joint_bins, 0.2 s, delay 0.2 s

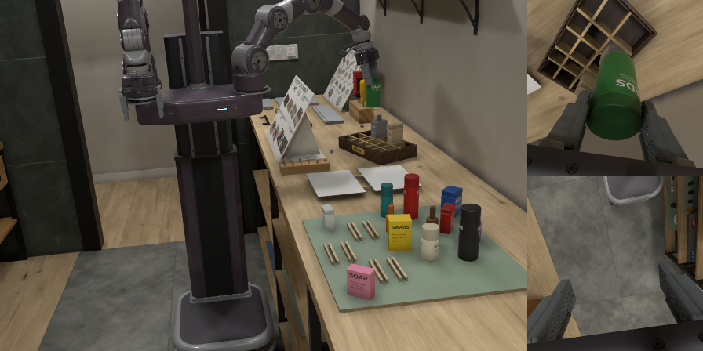R joints -5 -10 24 125 0 41 5, 305 -166 317, 0 0 -100, 0 100 0, 94. L joints 117 39 21 61 17 56 -77, -136 680 270, 17 19 -97, -76 65 -1, 55. Torso joints 857. Base. Camera 2012 41 705, -94 8 -34, 11 99 -7

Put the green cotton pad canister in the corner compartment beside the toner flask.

128 125 133 126 128 128 128 255 130 146 123 131 132 113 120 133 129 128 128 128
